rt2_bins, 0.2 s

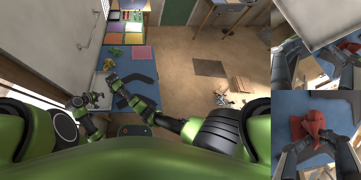R 466 121 817, 26 -41 -87, 46 -74 49, 6, tips 0 -11 144, 12 12 146, -12 12 146. L 342 286 882, 13 -8 -99, 84 -51 15, 66, tips 0 42 146, 12 -41 147, -12 -41 147. Base. Head 0 63. Camera 95 2 1575, 45 0 -89, 0 -100 0

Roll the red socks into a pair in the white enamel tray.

0 125 134 123 118 123 139 248 128 128 128 128 128 128 128 128 128 128 128 128 128 128 128 121 128 128 128 128 128 128 128 128 128 128 128 128 128 128
